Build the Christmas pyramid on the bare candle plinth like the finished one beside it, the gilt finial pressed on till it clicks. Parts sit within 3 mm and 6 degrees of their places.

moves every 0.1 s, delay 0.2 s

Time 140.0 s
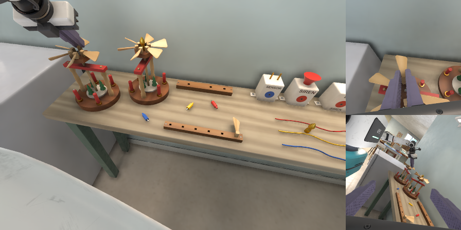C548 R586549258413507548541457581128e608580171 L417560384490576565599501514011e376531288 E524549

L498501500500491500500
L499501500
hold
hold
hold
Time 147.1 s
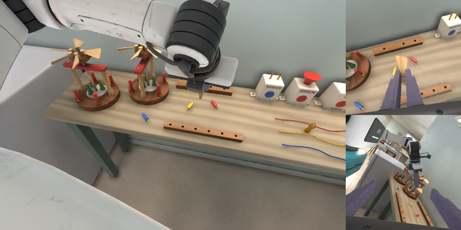C548 R586548258413507548541457580128e608580171 L516568340523577559593500464011e428514321 E524549

L454479519499505500500
L454480519500505500500
L453481520500506501500
L453481520500506501500
L453482521500506501500
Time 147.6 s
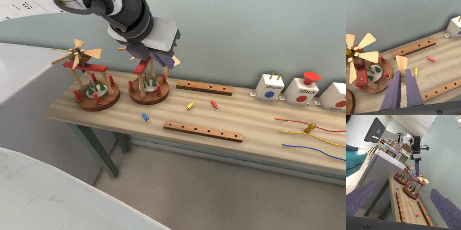C548 R586549258413507548541457580128e608580171 L491556350530577556588500453011e397518308 E524549

L453484521500506501500
L452485521500506501500
L452486522500506500500
L452487523500505500500
L452490523500505501500
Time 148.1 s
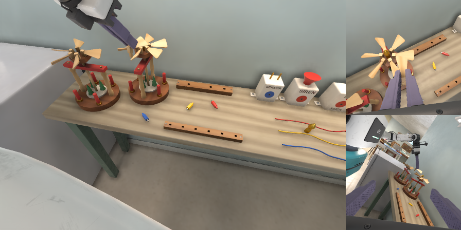C548 R586549258413507548541457580128e608580171 L464547362536577552582500443011e380526294 E524549

L452492523500505501500
L452496525500505501500
L453500526500504501500
L456508525500504501500
L461516523500503501500
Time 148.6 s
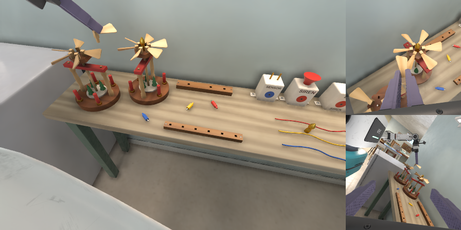C548 R586549258413507548541457580128e608580171 L438544375541578547576499436011e376529288 E524549

L474523516500502501500
L488526508501501501500
L497517503501501500500
hold
L500500500
